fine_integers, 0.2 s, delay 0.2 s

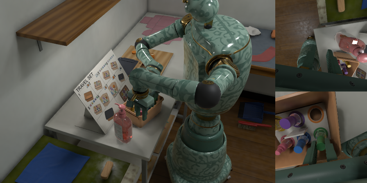R 318 -7 872, -2 1 -100, -75 -66 1, 20. L 433 277 1036, -1 0 -100, 62 -78 -1, 28. Base. Camera 556 1162 1898, -10 -77 -63, -99 14 -2
31838,-702,87162,-28627,12904,325,2002,43276,27662,103633,-29577,-10353,198,2834,0,0,0

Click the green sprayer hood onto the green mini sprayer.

31818,-701,86652,-28627,12906,327,0,43259,27661,103623,-29577,-10351,201,2834,8,18,0
